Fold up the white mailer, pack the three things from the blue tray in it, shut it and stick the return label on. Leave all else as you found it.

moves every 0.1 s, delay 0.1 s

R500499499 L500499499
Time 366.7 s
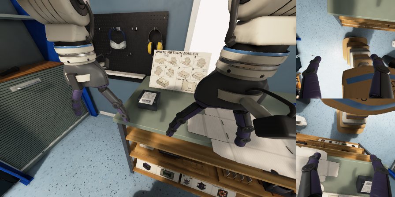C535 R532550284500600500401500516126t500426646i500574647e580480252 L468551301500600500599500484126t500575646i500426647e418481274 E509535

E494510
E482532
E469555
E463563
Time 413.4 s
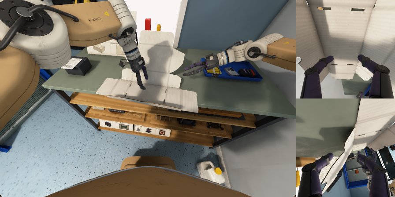C552 R554587364419557515467476409064t500460646i500540647e612532292 L497593349530595494515501599064t500540646i500460647e450519299 E500552

R501511493504490489500 L499524498
R501512493504490489500 L499518497
R500512492504490490500 L499513498
R501512492504490490500 L499512498
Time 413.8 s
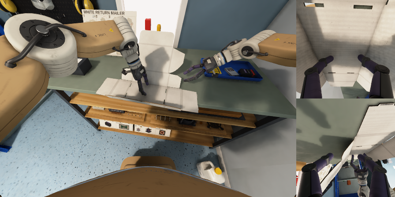C552 R555593362427568506479486403064t500460646i500540647e607529295 L498603349530595495515500599064t500540646i500460647e450525301 E500552

R501511493504490490500 L499511498
R500508494504492492500 L499512497
hold
Li500501502
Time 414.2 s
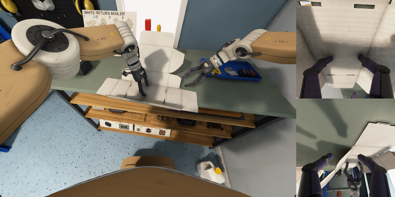C552 R556598360435576501491494401064t500460646i500540647e602527298 L498605350531595496515500599064t500540646i500459645e450528302 E500552

hold
Lt500501501
Li500502503
hold
R498499499
Lt500501501
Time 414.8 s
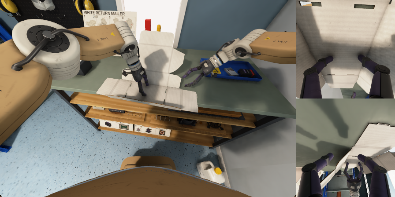C552 R556598360435576501491494401064t500460646i500540647e602526298 L498605350531595495515500599064t500541646i500460646e450528302 E500552

Li500501503
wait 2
R491502491500504500500 Li500501503
R482505484500508500500
R474503485
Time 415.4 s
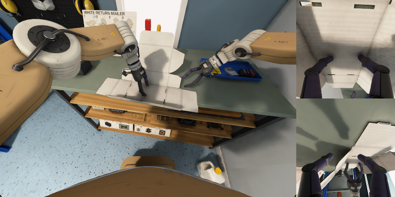C552 R554599358435576503488493401064t500460646i500540647e603526297 L498605350531595495515500599064t500541646i500460646e451528302 E500552

R469499487
R473490480
R479482471e515491489
R476480473500500500500 Lt500500501i500500502
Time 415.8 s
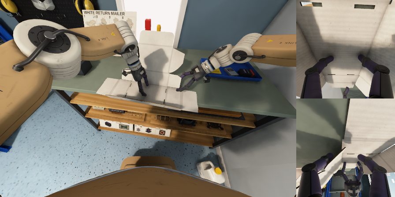C552 R543599351435576506484494402064t500459646i500540647e607524294 L498604350531595494515501599064t500541646i500460647e451528302 E500552

R468483482
R463489497
R466495508t500502500
R484498506
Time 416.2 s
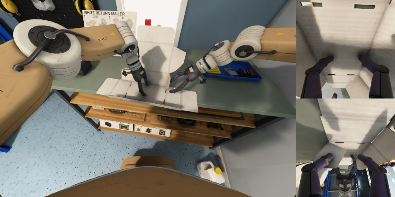C552 R530592345436576506483494402065t500459646i500540647e607521294 L498605350531595495515500599064t500541647i500461647e451528302 E500552

R505499497500500500500 Lt500499500
R527499488 Li500500502
R541498483500501500500
R542500479498504498500
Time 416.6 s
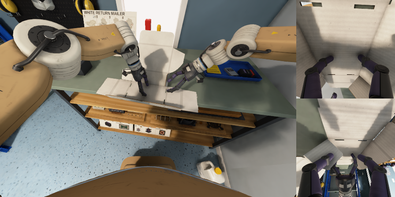C552 R532592344436576506483494402063t500460646i500540647e608521293 L498605350531595495515501599064t500541646i500460647e451528302 E500552

R535503478496508497500t500499500
R521506477494512495500e519496482
R510507476493515494500e511494487 Li500499501
R504507476493516494500 Lt500500499
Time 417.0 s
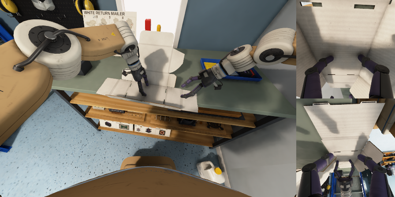C552 R547593335440579510471490405064t500460646i500540647e620520283 L498605350531595495515501599064t500541646i500460647e451528302 E500552

R503507476493516494500
R502507477493516493500
R502507477493516493500
R502507477493516494500 Lt500499501
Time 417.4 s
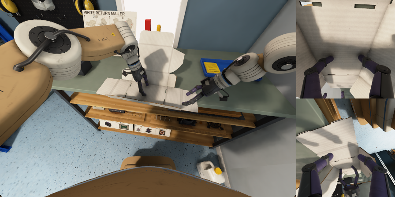C552 R549597325451586515447485416064t500459646i500540647e623519280 L498605350531595495515501599064t500541645i500460646e451528302 E500552

R501506477493516494500 Li500499503
R494506479494515494500
R485505483495512495500 Lt500499501
R477499495496506497500 Li500498503
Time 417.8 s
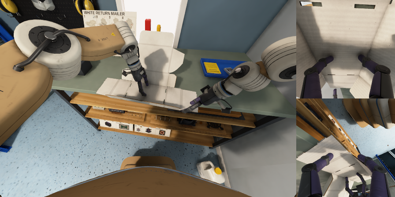C552 R549601316462591518427483433064t500459646i500540647e621516281 L498605350531595495515501599064t500541646i500460646e451528302 E500552

R474493510498502499500 Lt500498501
R485488524e483490510 L499512498
R497485533
R495485537
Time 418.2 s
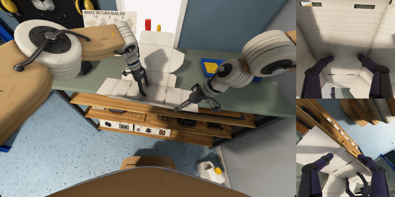C552 R541599319466593517423483438064t500459646i500540647e611513288 L498605350531595495515501599064t500541646i500460647e451528302 E500552

R485489534
R472491525
R466493513
R474496503 Li500498502
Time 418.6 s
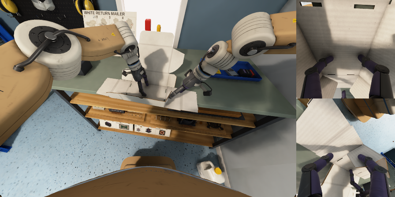C552 R535595333466593516423483438064t500459646i500540647e602511293 L498605350531595495515501599064t500540646i500460647e451528302 E500552

R490499497
R517499497e514499493
R539497498e531499484
R544495496e535499480 Lt500499500
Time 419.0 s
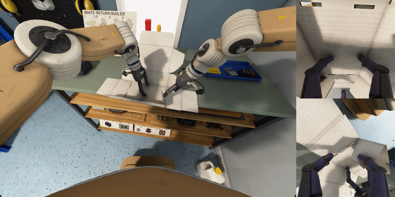C552 R532594334466593517423483438064t500459646i500540647e600510294 L498605350531595495515501599064t500540646i500460647e451528302 E500552

R536494494
R519496495
hold
hold
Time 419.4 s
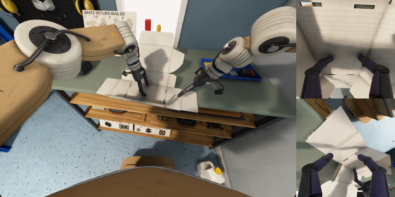C552 R547592332465592517423483438064t500459646i500540647e612510286 L498605350531595495515501599064t500541646i500460647e451528302 E500552

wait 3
R500499500
hold
Li500497502
hold
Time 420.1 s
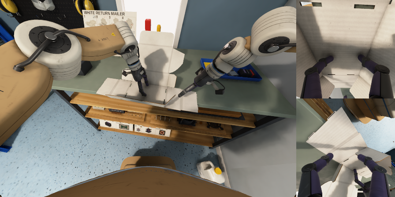C552 R547592332466592517423483438064t500459646i500540647e612510286 L498605350531595495515501599064t500541646i500460647e451528302 E500552

hold
R505500491502500493500
R511501484505501486500
R513501481506501483500
R513501480505501482500
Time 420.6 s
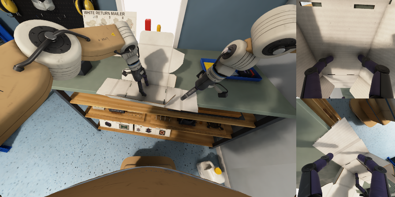C552 R551593328478595522421496438064t500459646i500540647e610508286 L498605350531595495515501599064t500540646i500460646e451528302 E500552

R513501480505502482500
R513502480506502481500
R513502481505501482500e464483506
R514503481505501481500
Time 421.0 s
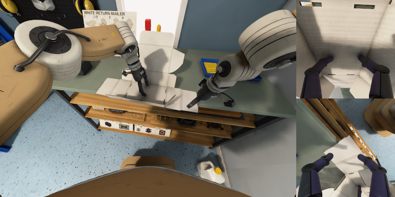C552 R558594320505595530423523441064t500459646i500540647e601500288 L498605350531595495515501599064t500541646i500460646e451528302 E500552

R514506482505501482500
R512512484505501484500
R507523492503501490500
R503530501
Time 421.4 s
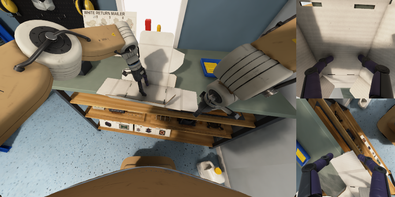C552 R565598313528589537430545445064t500459646i500540647e583497292 L498605350531595495515501599064t500541646i500460646e451528302 E500552

R503522510
R504509516
R503493515
R500479511 Li500497502
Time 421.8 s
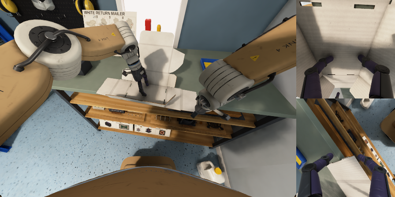C552 R566606318529588537431546445064t500459646i500540647e580505297 L498605350531595495515501599064t500540646i500460646e451528302 E500552

R494465508498498501500e512475483
R489457506496496503500e516471478
R485458506496493507500e524477477
R483464507497492511500i500498500e531486479
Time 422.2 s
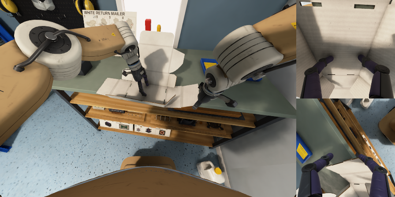C552 R564591322524590535432542440066t500459646i500542647e585496291 L498605350531595495515501599064t500541646i500460646e451528302 E500552

R484473507499492515500e535496482
R485480506500492517500i500497500
R486484506500491517500
R486486507500491516500i500497500
